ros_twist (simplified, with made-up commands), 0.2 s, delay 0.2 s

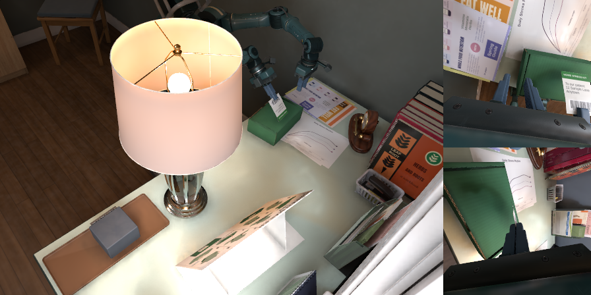R 529 72 167, 73 2 -68, 68 2 73, 0. L 574 222 164, -1 -1 -100, -2 -100 1, 28. Base. Camera 1081 -971 1136, -41 52 -75, 75 66 5

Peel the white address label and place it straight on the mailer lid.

right_twist: {linear: {x: -0.003, y: 0.003, z: -0.001}, angular: {x: 0.02, y: -0.03, z: 0.02}}
right_gripper: {position: 0.000}
left_twist: {linear: {x: 0.000, y: 0.000, z: 0.000}, angular: {x: 0.00, y: 0.00, z: 0.00}}
left_gripper: {position: 0.028}
cmd_vel: {linear: {x: 0.000, y: 0.000}, angular: {z: 0.00}}
